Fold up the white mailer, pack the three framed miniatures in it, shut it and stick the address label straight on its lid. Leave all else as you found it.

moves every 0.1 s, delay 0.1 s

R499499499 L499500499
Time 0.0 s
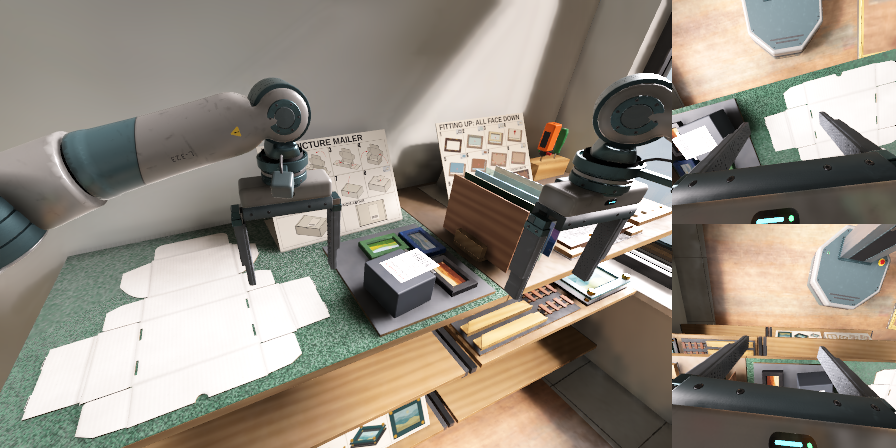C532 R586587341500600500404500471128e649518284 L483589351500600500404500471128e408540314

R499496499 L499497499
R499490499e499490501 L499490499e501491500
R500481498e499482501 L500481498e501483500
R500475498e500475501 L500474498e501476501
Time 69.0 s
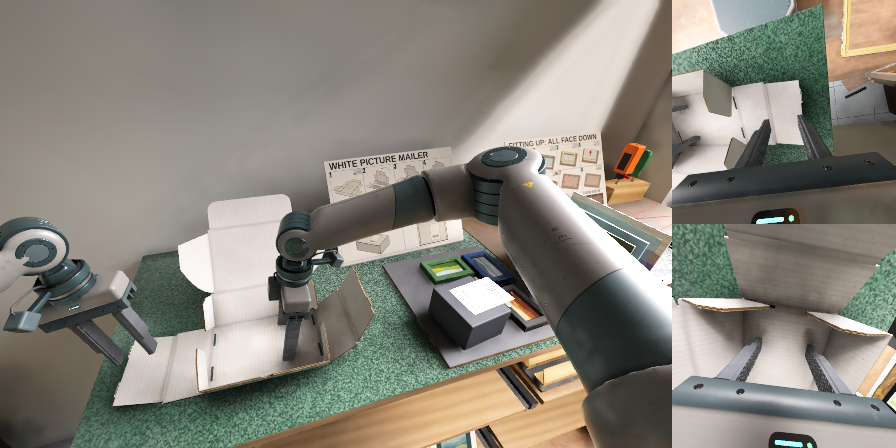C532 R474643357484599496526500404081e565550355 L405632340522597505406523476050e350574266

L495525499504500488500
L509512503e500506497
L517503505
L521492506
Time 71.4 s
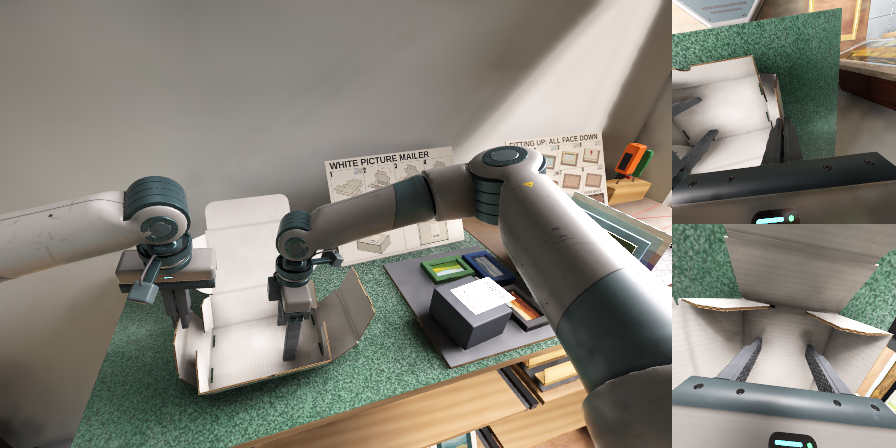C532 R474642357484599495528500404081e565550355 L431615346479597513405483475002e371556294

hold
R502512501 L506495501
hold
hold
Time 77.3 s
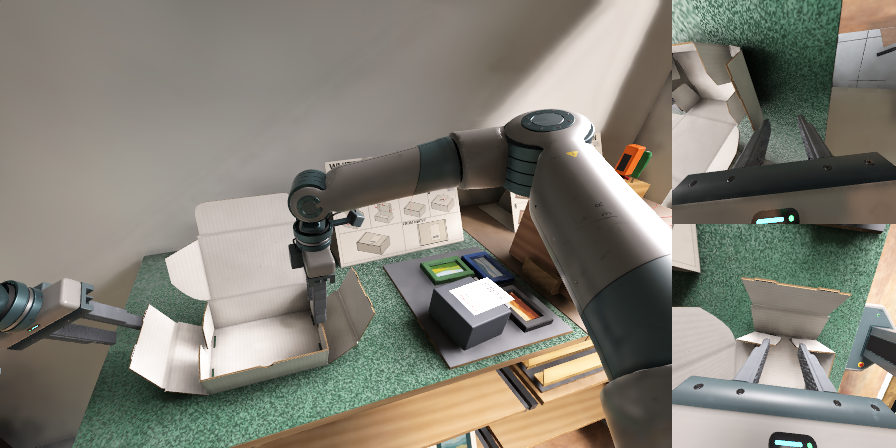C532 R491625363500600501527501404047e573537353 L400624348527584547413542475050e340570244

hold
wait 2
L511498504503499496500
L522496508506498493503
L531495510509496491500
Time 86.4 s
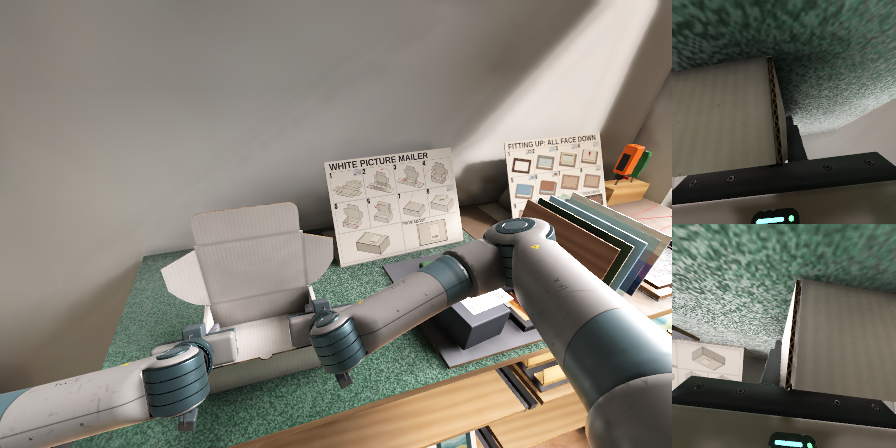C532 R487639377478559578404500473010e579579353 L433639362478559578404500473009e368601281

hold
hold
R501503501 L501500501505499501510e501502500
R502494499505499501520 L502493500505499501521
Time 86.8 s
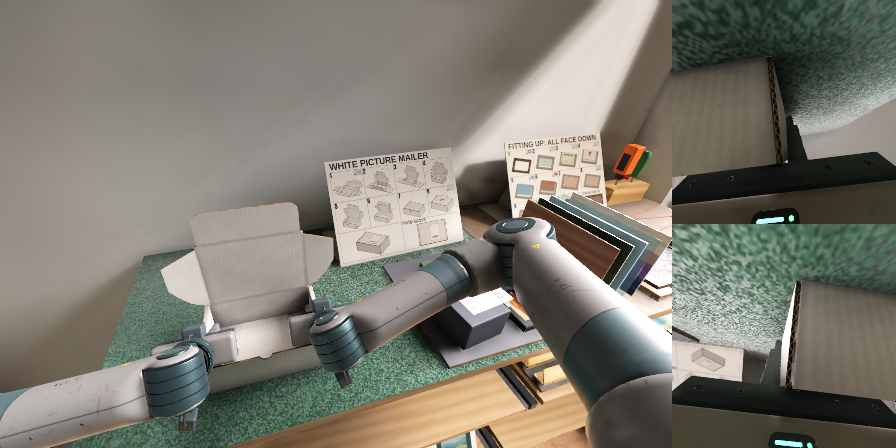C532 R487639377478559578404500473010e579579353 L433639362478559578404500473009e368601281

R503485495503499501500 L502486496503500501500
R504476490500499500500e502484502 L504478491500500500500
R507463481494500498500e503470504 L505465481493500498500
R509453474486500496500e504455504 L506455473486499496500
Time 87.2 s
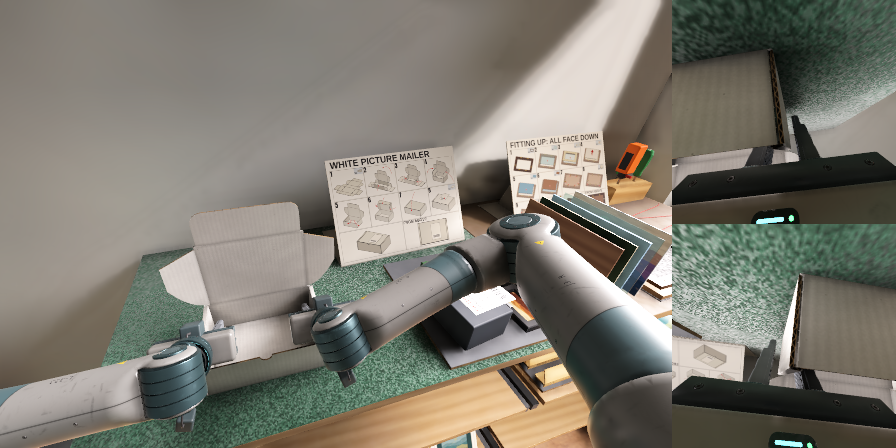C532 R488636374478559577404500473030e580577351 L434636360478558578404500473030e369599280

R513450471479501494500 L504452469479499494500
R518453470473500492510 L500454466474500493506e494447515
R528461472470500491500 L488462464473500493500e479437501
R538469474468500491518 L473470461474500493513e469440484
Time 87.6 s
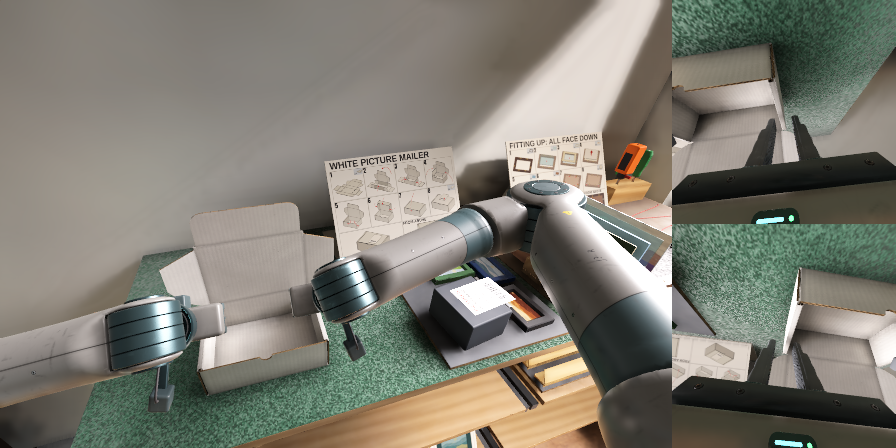C532 R492620366483577562404501473040e582562352 L435621350482575563404500473036e368588285

R548476477467500491500 L458479459476500493500e461453465
R550480480468500492500 L449484459476500492507
R538486485476500495500 L444487459477500492500
L446488461478500493500
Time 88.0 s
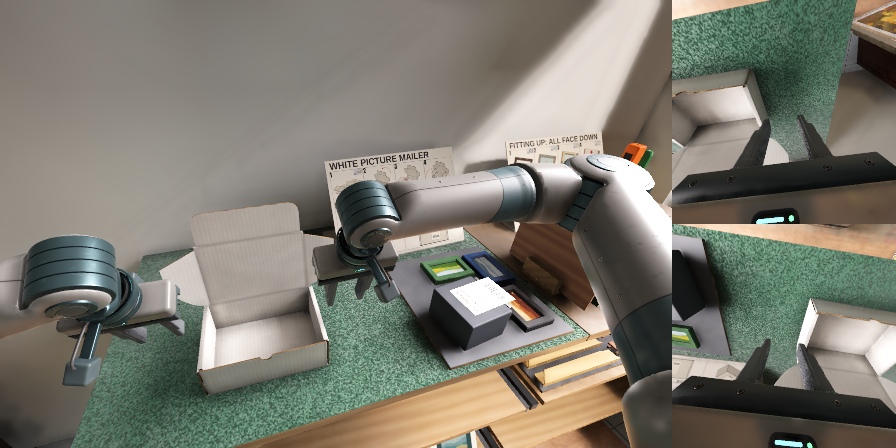C532 R507613360492594533404501472050e595551348 L422614338488590541404499473050e357572277

R508497495 L460491471484499495500
hold
hold
L499500498499500500500
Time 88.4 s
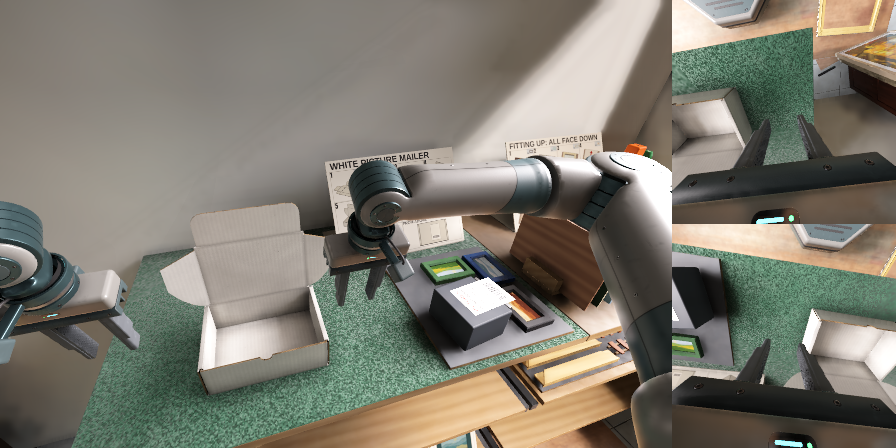C532 R510611358493597525404500472050e600549346 L410611330493596525404500473050e348567265

L500500499
hold
hold
hold
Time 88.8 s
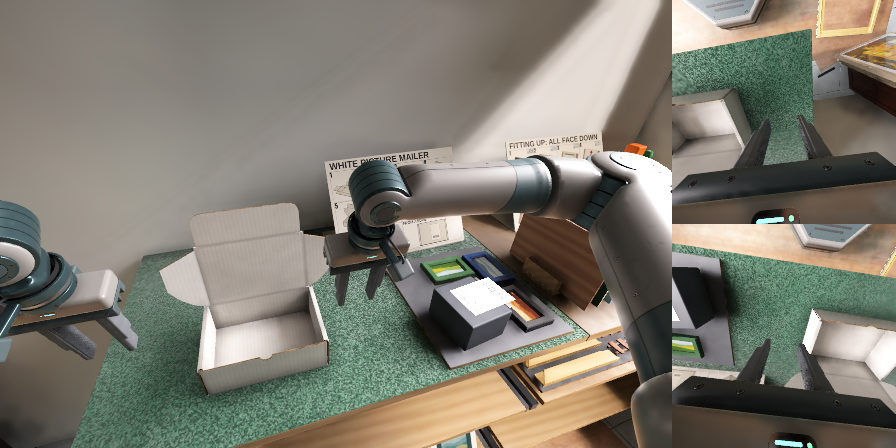C532 R510611358493597525404500472050e600549346 L409611330493597525404500473050e348567264

hold
R500500499 L500501498
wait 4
R500499499 L500498499
R500495499e498495501 L500494499e500494501
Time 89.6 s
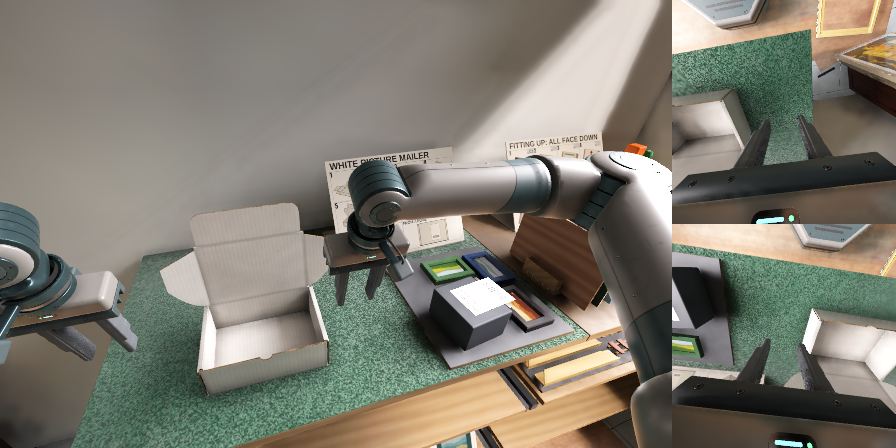C532 R510611358493597525404500472050e600549346 L409612329493597525404500473050e348567264

R500488499e498489501 L500488499e500488501
R501480499e498481501 L500481499e501481501
R501474499e498475501 L500474499e501475501
R501468499e498470501 L501468499e501470502
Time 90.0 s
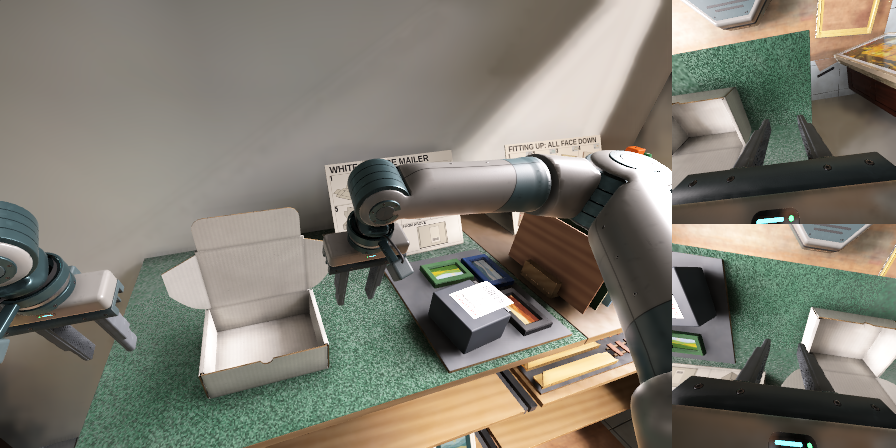C532 R510611358493597525404500473050e600550346 L409611329493597525404500473050e348568264

R500463499e498466500 L501462499e501466502
R500464499e498467501 L501464499e501467502
R500467499e498469501 L500467499e501469502
R501469499e498470501 L500468499e501470501
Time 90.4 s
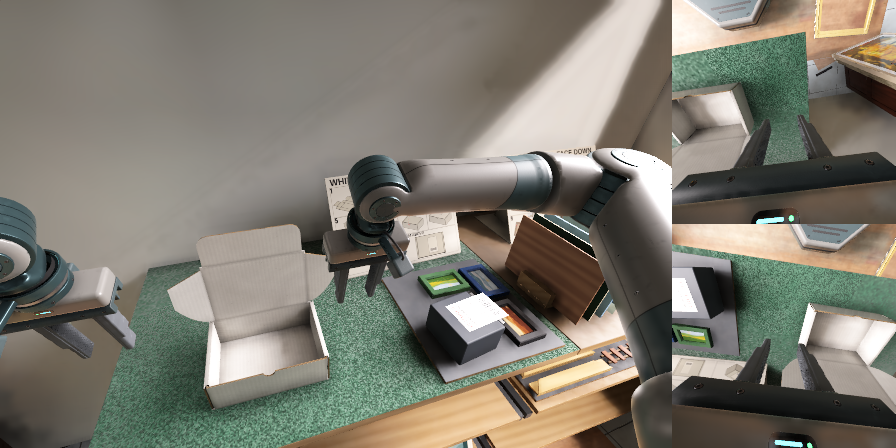C532 R510610358493597525404500473050e600549346 L409610329493597525404500473050e348567264

R501469499e498470501 L500469499e501470501
R501469499e498470501 L501469499e501469501
R501469498e498470501 L501469499e501469501
R501468498e498470501 L501468499e501469501
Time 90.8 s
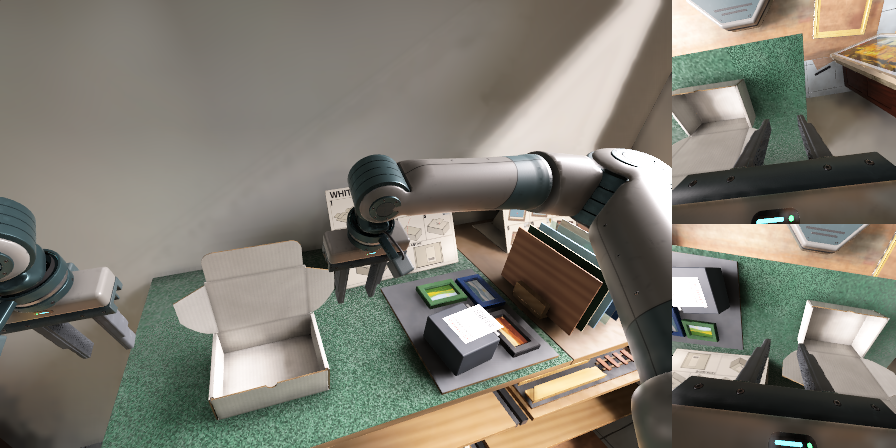C532 R510610358493597525404500473050e600549346 L409610329493597525404500473050e348567264

R500469499500500500500e498470501 L501469499e501470501
R500469499e498470501 L500468499e501469501
R500469499e498470501 L500469499e501470501
R501469499e499470501 L500469499e501469501
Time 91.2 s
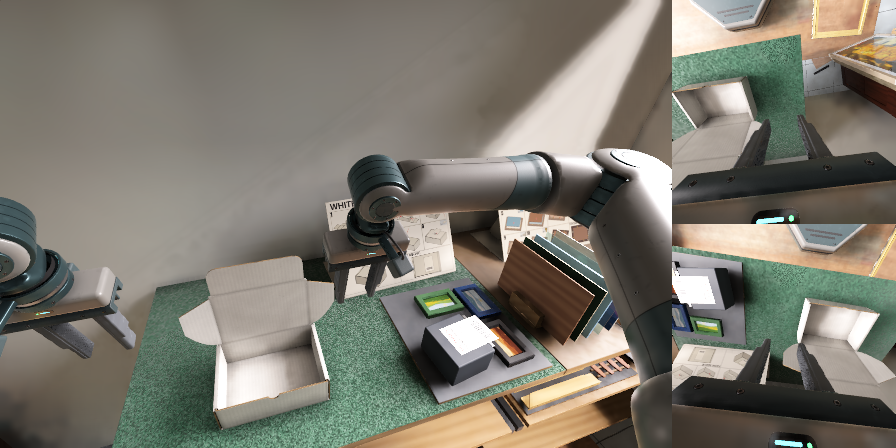C532 R510610358493597525404500473050e599549346 L409610329493597525404500473050e348567264

R501470499e499470501 L501470499e501470501
R501474499e499472501 L501473499e501472501
R501480499e499477501 L501479499e500477500
R500487499 L500487499
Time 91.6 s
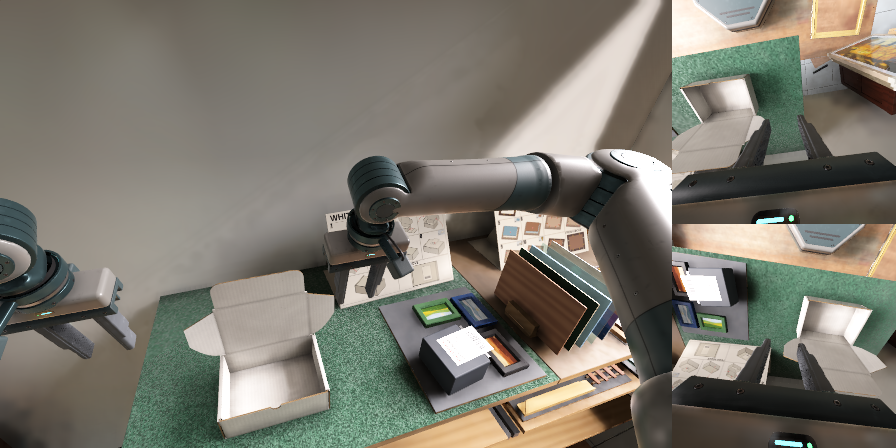C532 R510610358493597525404500473050e599549346 L409610329493597525404500473050e348567264

R500493499 L500494499
hold
hold
R516509511499490498505
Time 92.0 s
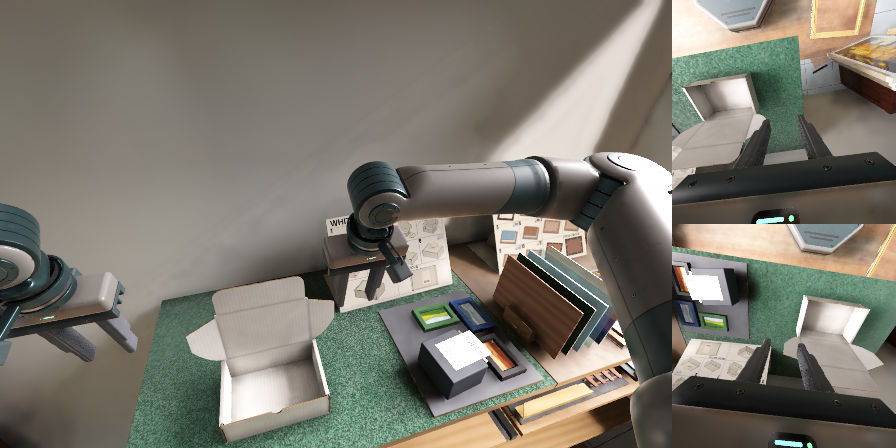C532 R510612358493597525404500473050e599549346 L409612329493597525404500473050e348567263

R532520523498480496511
R546530534497472495500
R551534538497468495505
R552535539497467495500
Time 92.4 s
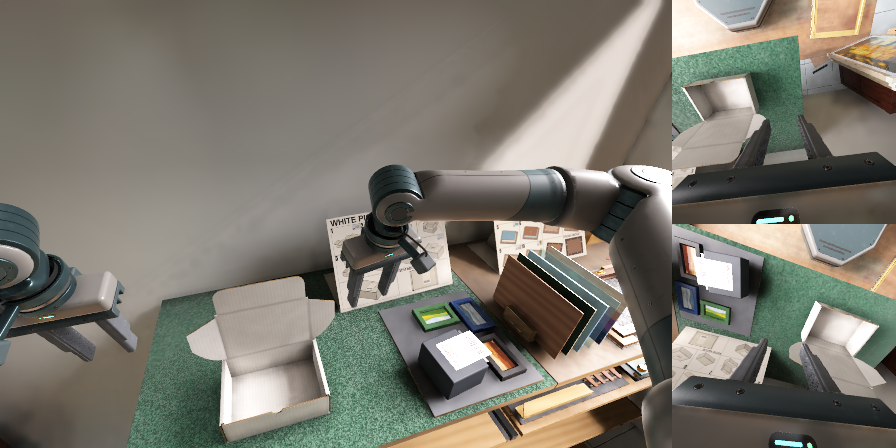C532 R519618365492598521412503453066e607553343 L409612329493597525404500473050e348567263

R552535538498467495505
R551535538498467495500e526512483
R551534538498467495505
R551534538498466495500
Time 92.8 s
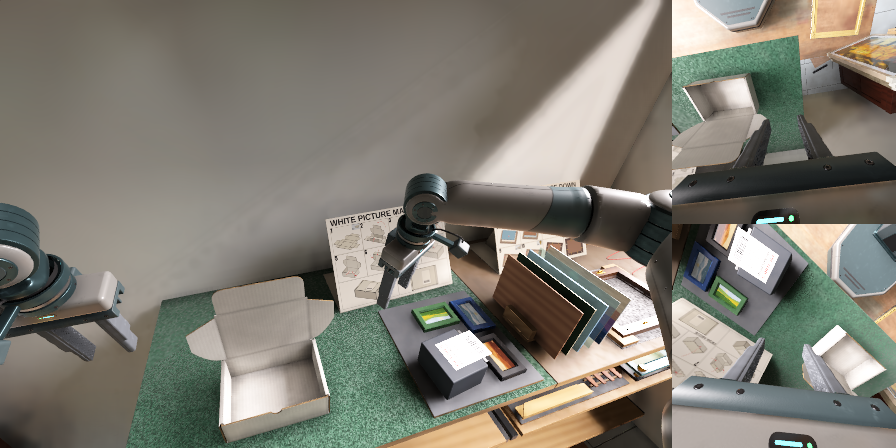C532 R535629378491599514434505425076e619558336 L409612329493597525404500473050e348567263

R551534538498467495505
R551535539498467494500
R551535539498467494505
R550534539498467494500
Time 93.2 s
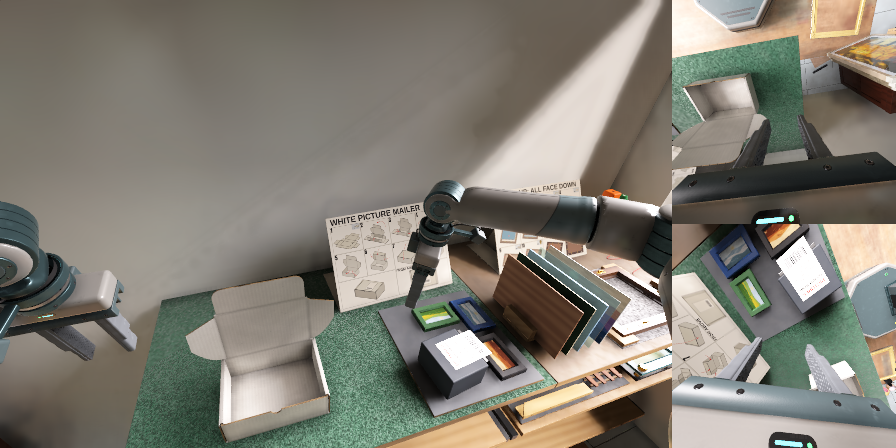C532 R551640390492599507466504406086e623562333 L409611329493597525404500473050e347567263

R550534538498467495505e489510508
R549534537498467495500
R548535536498467494500
R540538531499472495500
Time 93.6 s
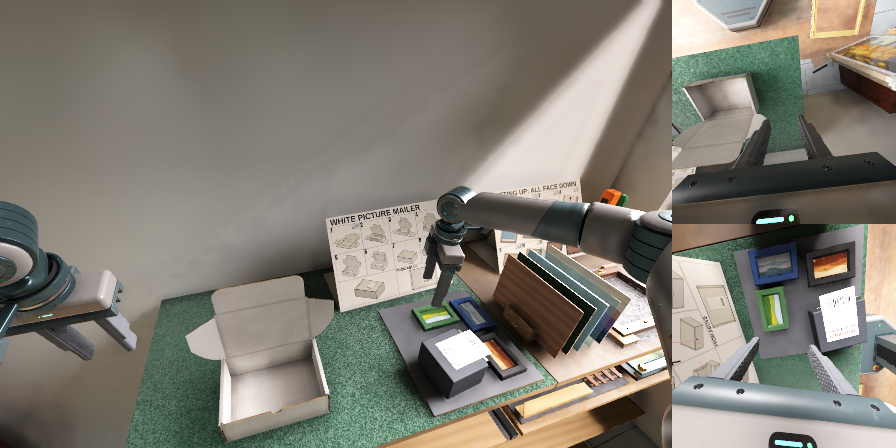C532 R568651403496600502502502400091e621565334 L409611329493597525404500473050e348567263

R532543524499478496500
R520550515500486497500
R511551508501493498503
R504539503
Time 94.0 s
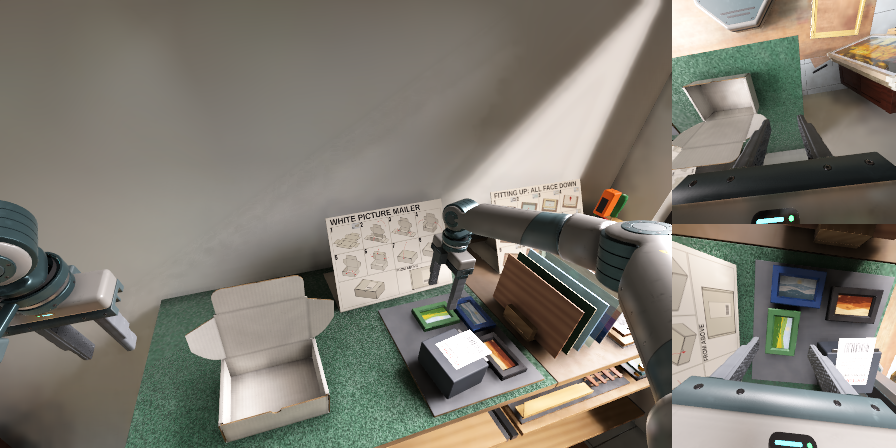C532 R578666411499600499526499403091e615572337 L409611329493597525404500473050e348567263

R501522500
hold
hold
hold
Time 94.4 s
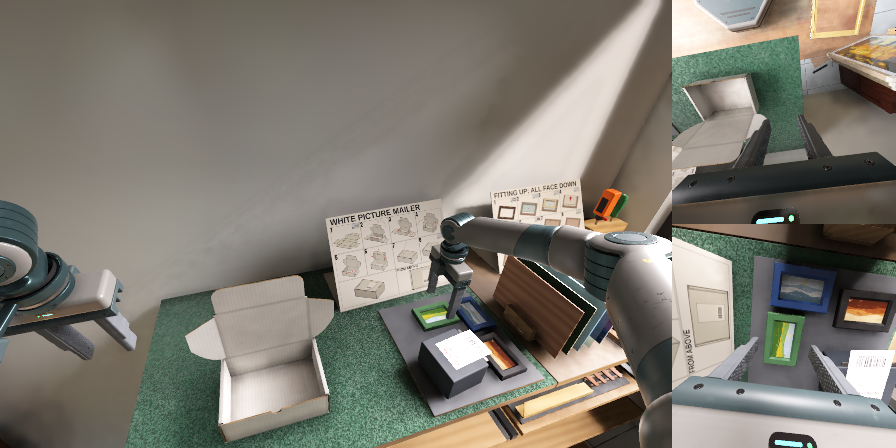C532 R579673411500600500527500404094e612577338 L409611329493597525404500473050e348567263

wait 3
R499499499
hold
R498498499
hold
hold
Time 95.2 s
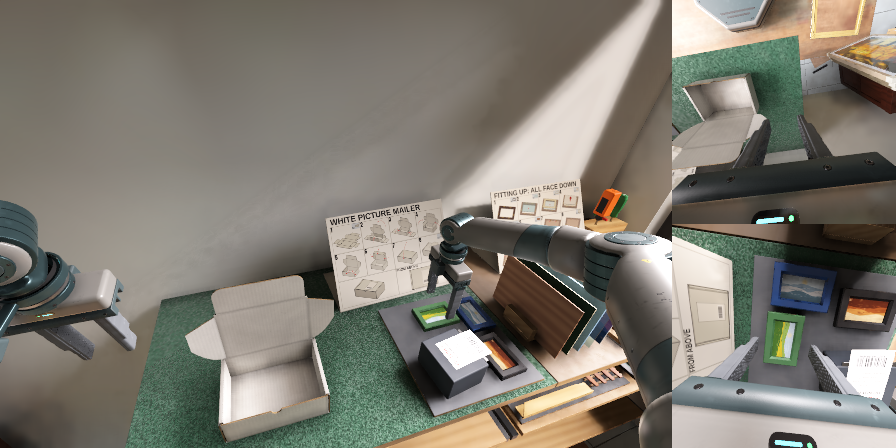C532 R578673411500600500527500404094e612577338 L409611329493597525404500473050e348567263

hold
hold
R499514500500499500500
R499528500e485514505
R499539500e481520506
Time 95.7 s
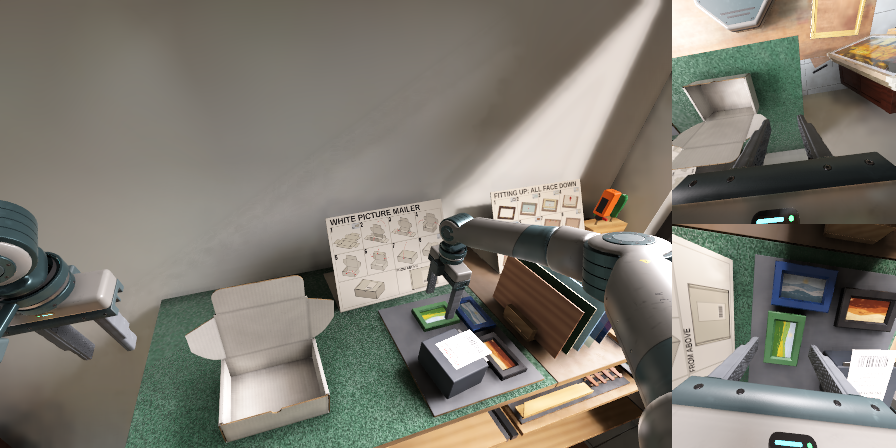C532 R578675412500600500527500404094e612577338 L409611329493597525404500473050e348567264

R499537500e482519505
R499527499
hold
R500504498 L500499498
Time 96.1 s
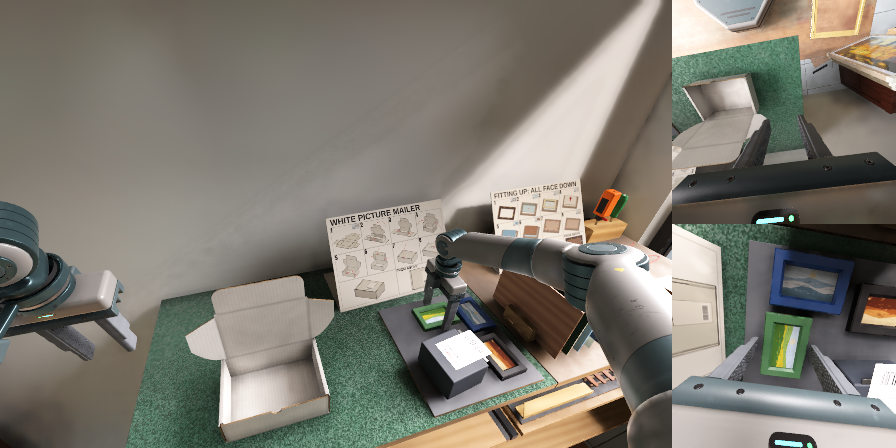C532 R578686412500600500528500404094e607583339 L409611329493597525404500473050e348567263

hold
hold
R500500499500500500476
hold
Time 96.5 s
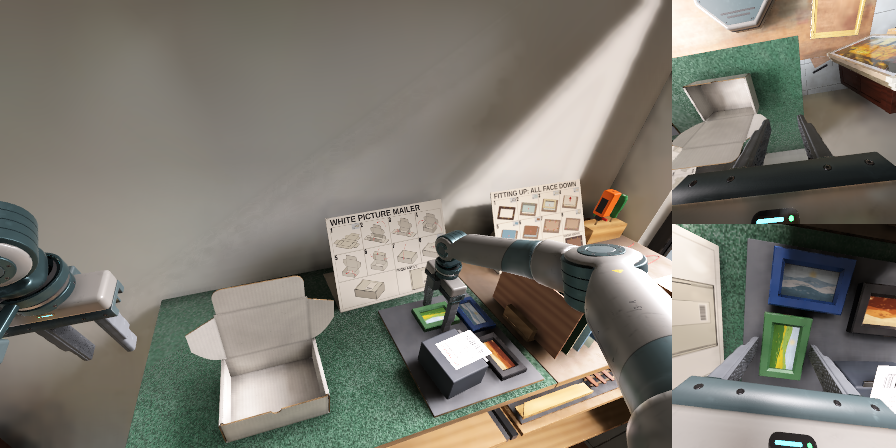C532 R578687412500600500528500404093e607584340 L409611329493597525404500473050e348567263

hold
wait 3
R500478499
R499456499
R499436499
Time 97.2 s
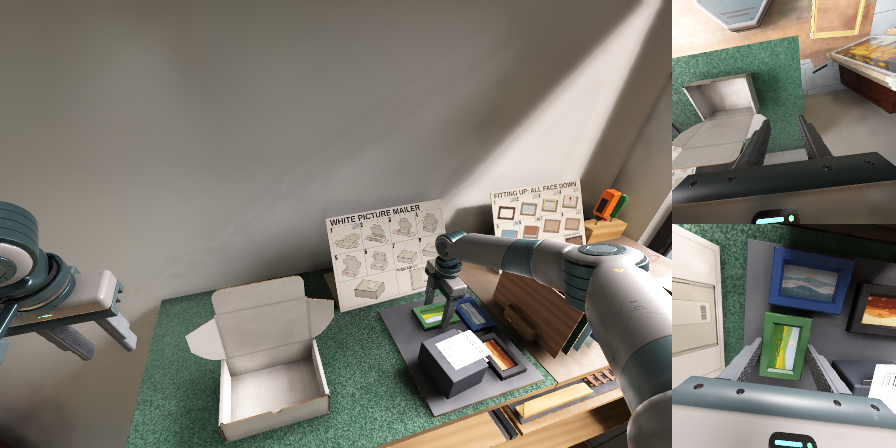C532 R578685412500600500528500404079e607583339 L409611329493597525404500473050e348567263

R498431497e515466498
R494437492e513467498
R487446487e511473497
R476462477e509481497
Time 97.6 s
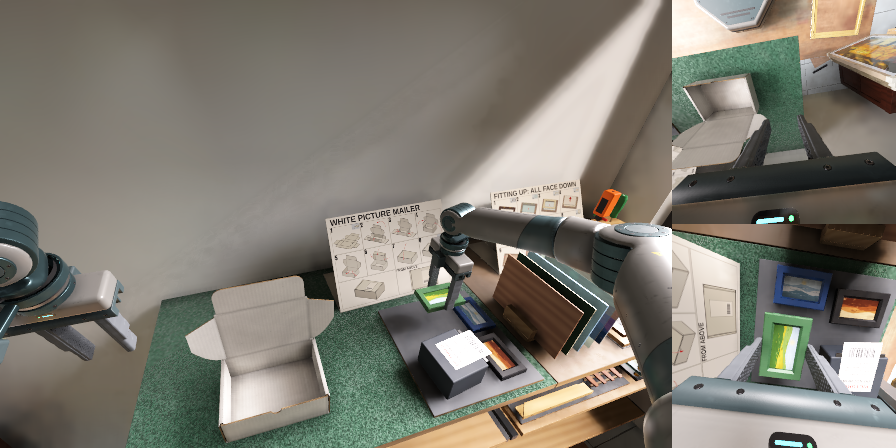C532 R577664411500600501528501404079e614573338 L409611329493597525404500473050e347567263

R467476468
R458488459
R453495454
R449499452
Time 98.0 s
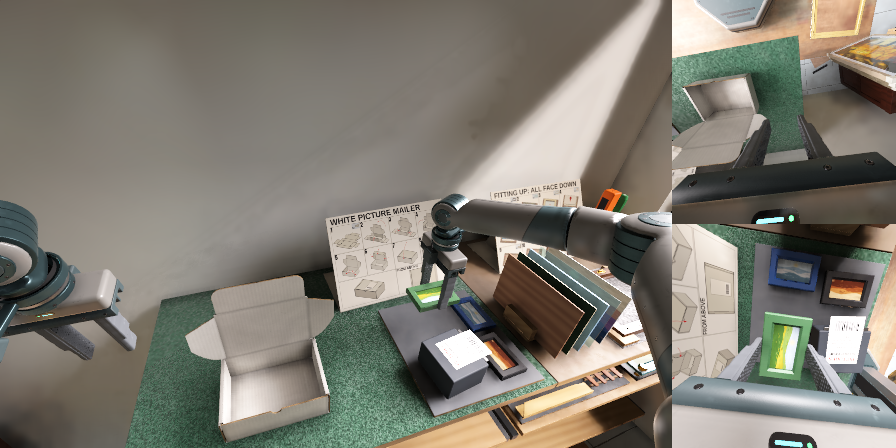C532 R566656401501600501528500404079e618567336 L409611329493597525404500473050e348567263

R448500451
R447501451e489501507
R448501450e486500509
R448501451
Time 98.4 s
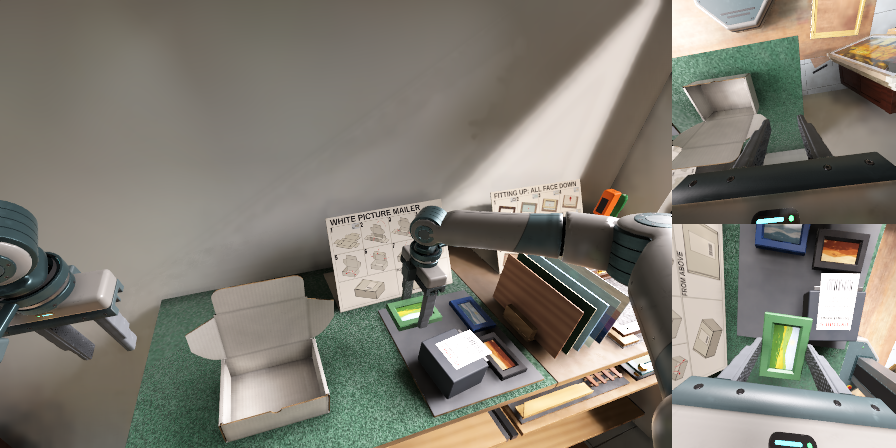C532 R550656386501600501528500404079e617568337 L409611329493597525404500473050e348567263

R448501451
R448502452
R447502455499501500500
R444503459
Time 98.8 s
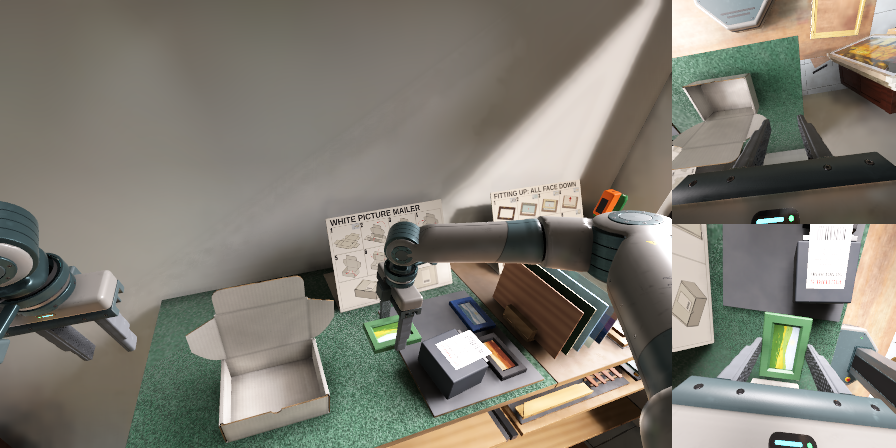C532 R533657371501600500527500404079e611569340 L409611329493597525404500473050e348567264

R441503465e454507521
R439504471
R437504476
R435505481
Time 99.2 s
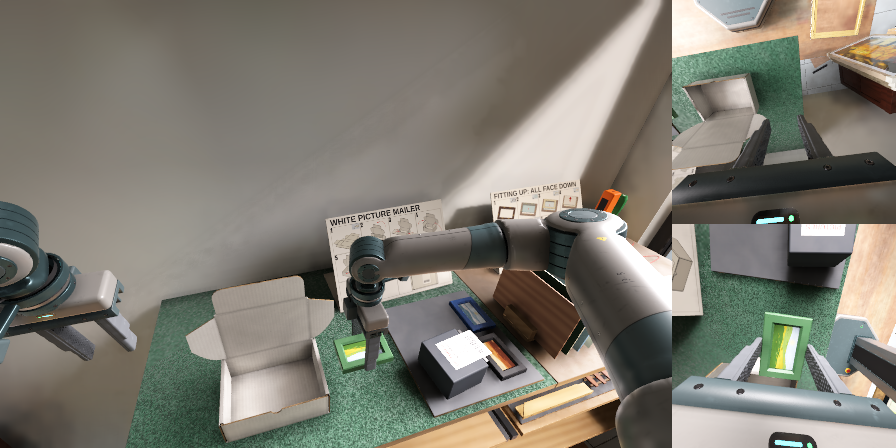C532 R514658360501600500527500404079e598571347 L409611329493597525404500473050e348567263

R433506484
R432507486501500501500e434510513
R432507488
R434507490
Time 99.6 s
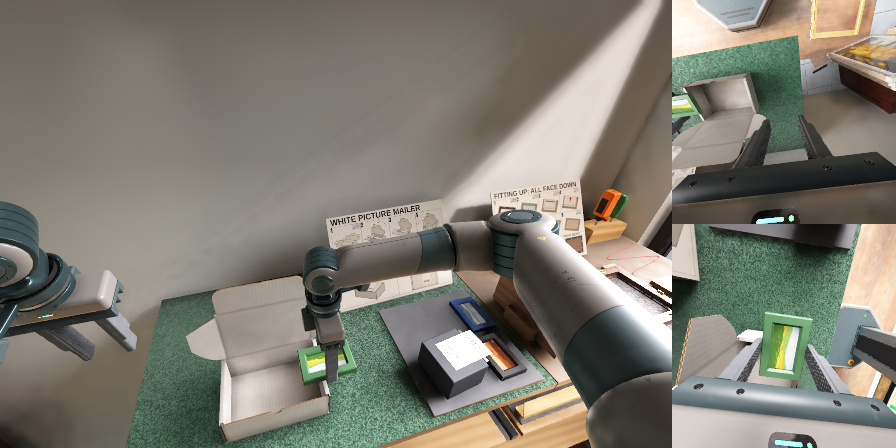C532 R493661355501600500527499404079e578575352 L409611329493597525404500473050e348567263

R436508491
R439508493
R444508495
R460506497
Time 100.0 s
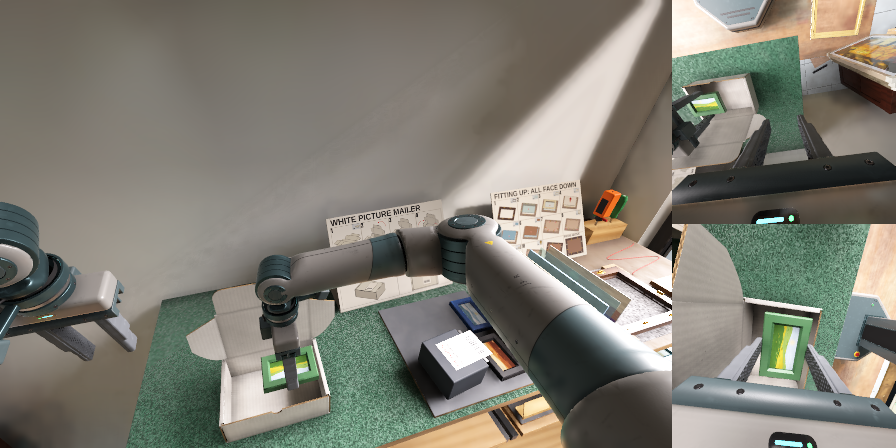C532 R473663353501600500527500404079e558578353 L409611329493597525404500473050e348567263

R478503498
hold
hold
hold
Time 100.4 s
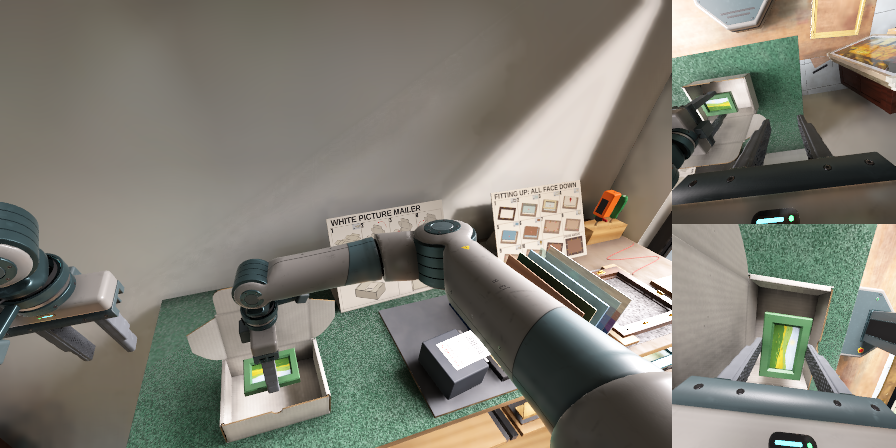C532 R465665353500600500527500404079e548580353 L409611329493597525404500473050e348567263

hold
R501500499
hold
R503501499
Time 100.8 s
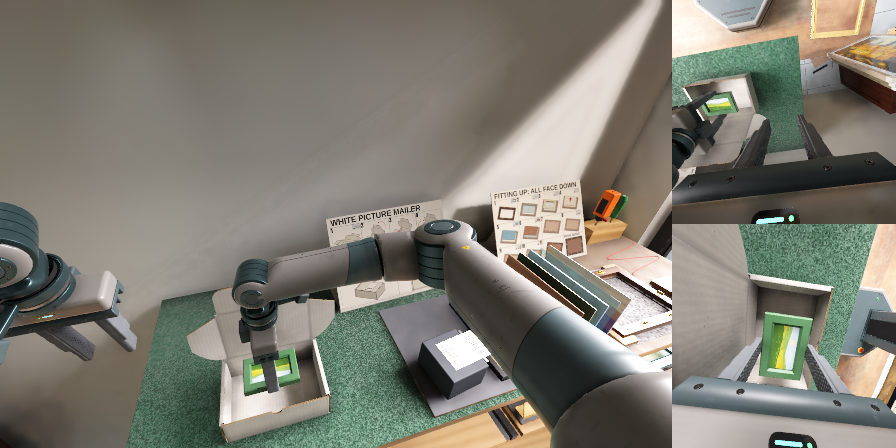C532 R465665353500600500527500404079e548580353 L409611329493597525404500473050e348567263

hold
hold
hold
hold
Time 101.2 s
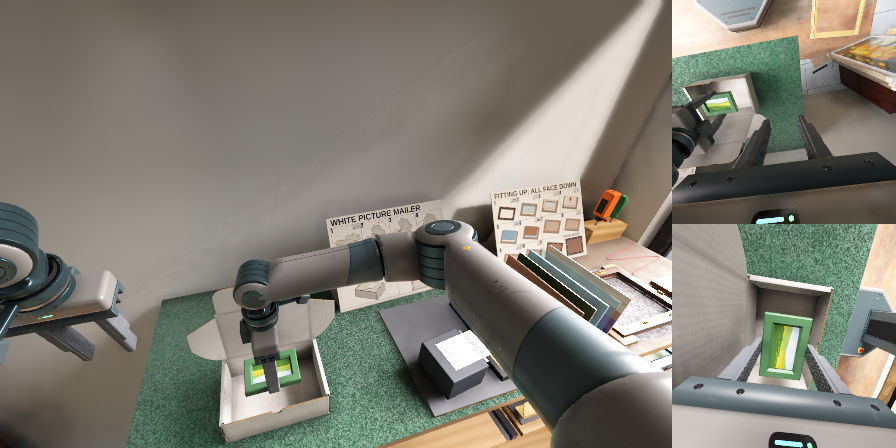C532 R465665353500600500527500404079e548581353 L409611329493597525404500473050e348567263

R501515499e497507498
R502530499e496515496
R502544499
R502547500
R502544500
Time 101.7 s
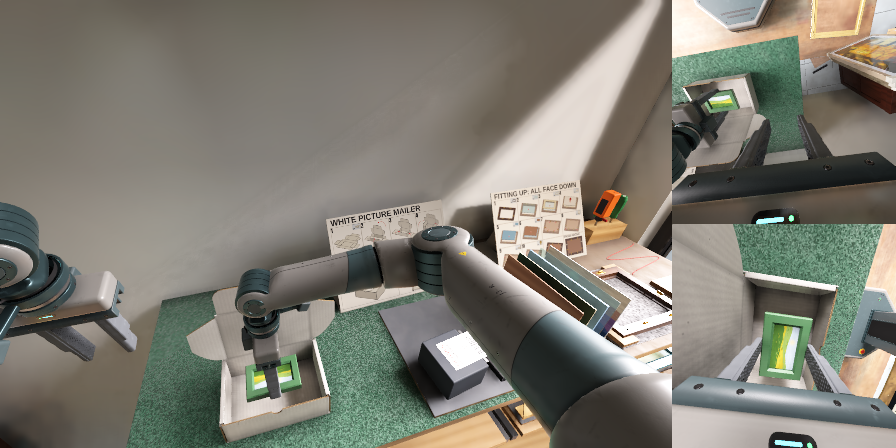C532 R465670353500600500527500404079e548584352 L409612329493597525404500473050e348567263

R502538499
R501530499
R501523499
R501515500
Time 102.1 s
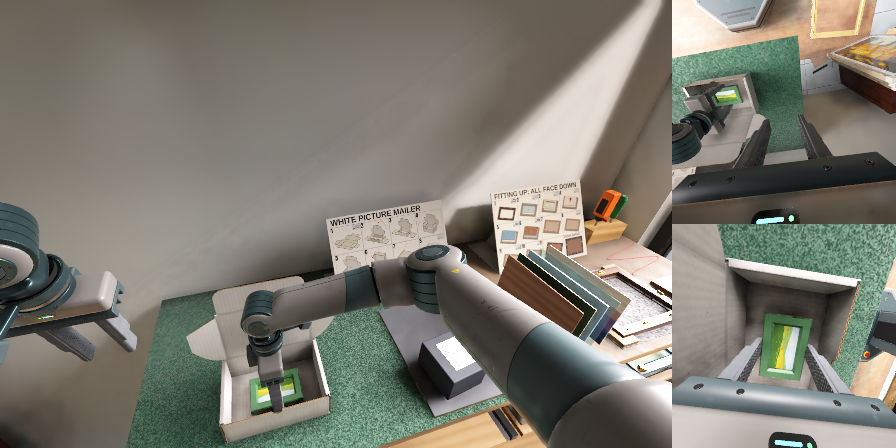C532 R465686353500600500527500404079e546592349 L409612329493597525404500473050e348567263

R501508499500500500511
hold
hold
R501500500
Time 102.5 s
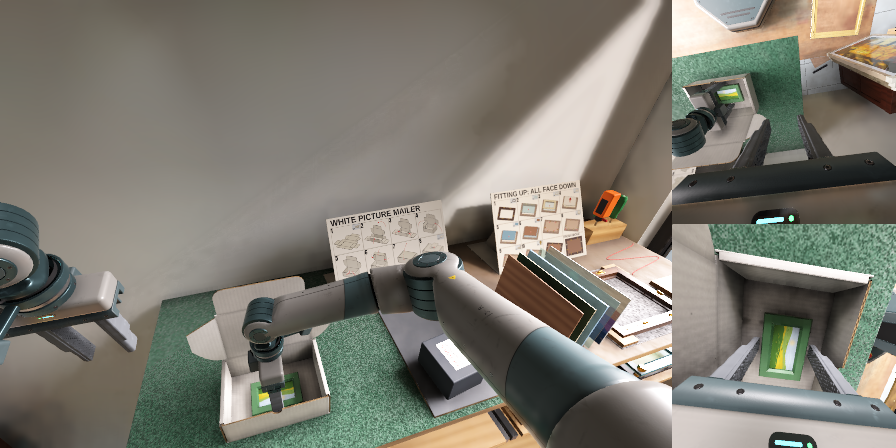C532 R465689353500600500527500404090e546595349 L409612329493597525404500473050e348567264

hold
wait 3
R502499500
hold
hold
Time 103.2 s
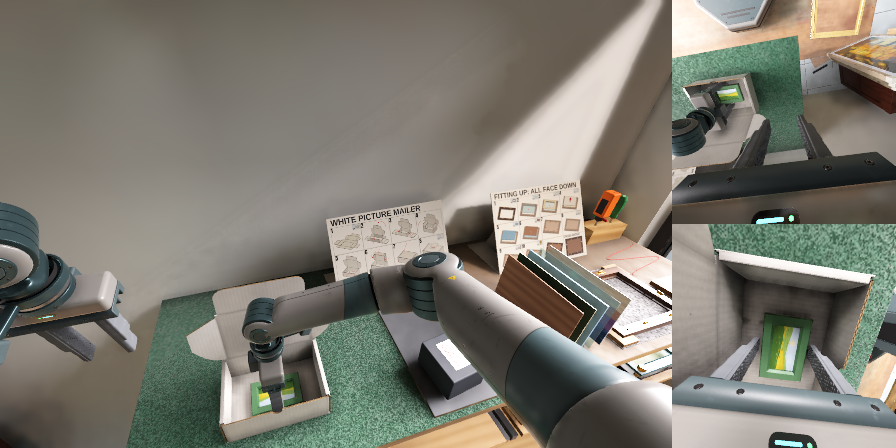C532 R465689353500600500527500404090e546595348 L409612329493597525404500473050e348567263

R501499499
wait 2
R501477499
R501454499e504471510
R505437500
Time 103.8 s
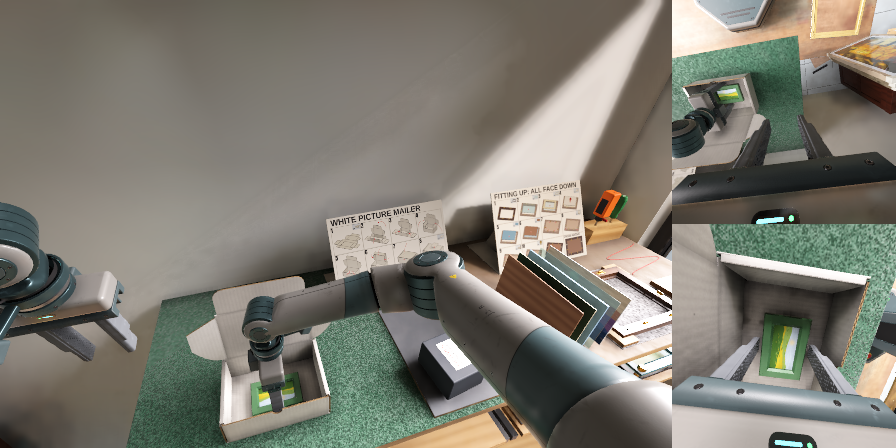C532 R466686353501600500527500404090e546594349 L409612329493597525404500473050e348567263

R511436499
R526446500
R541458501
R557471503
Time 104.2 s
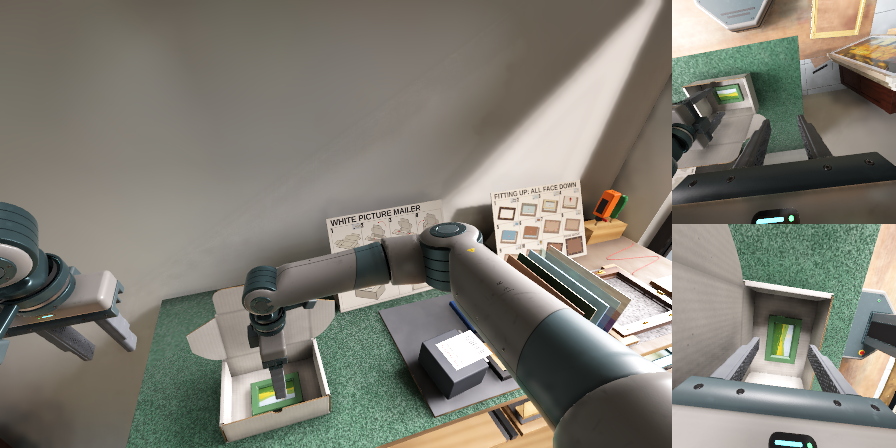C532 R468669353500600501527500404090e551582353 L409611329493597525404500473050e348567263

R566480504
R571487506e567487496
R572492508e568488492
R573495510e567489488
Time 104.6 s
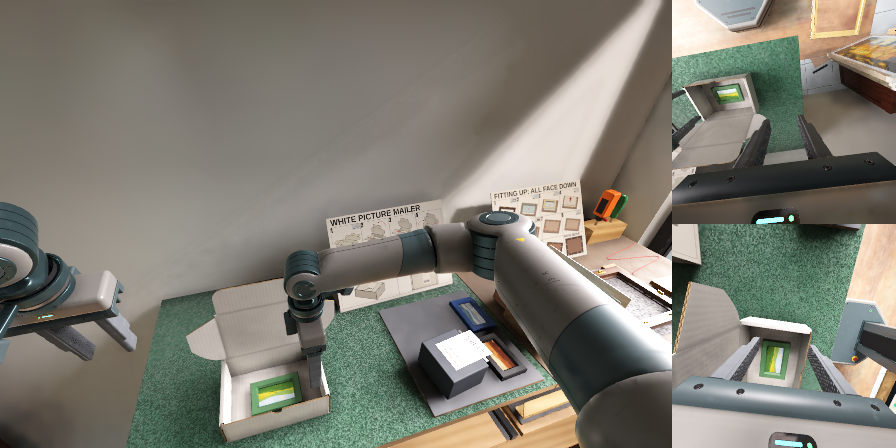C532 R490660355500600501527501404090e570576353 L409611329493597525404500473050e348567263

R572496512e567491484
R572497515e564492481
R571498518500501500500e559492479
R570499522500510500500e556492477
